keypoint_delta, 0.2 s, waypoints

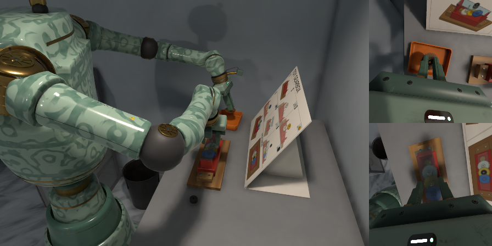R 61 529 763, 9 93 35, 96 0 -27, 39. L 170 542 1035, 34 93 -13, -40 1 -92, 12. Base. Camera 623, -3 51 86, 100 6 0

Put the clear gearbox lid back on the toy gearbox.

R500503500509500496490500501 L500500500505500511495500488 B500500500
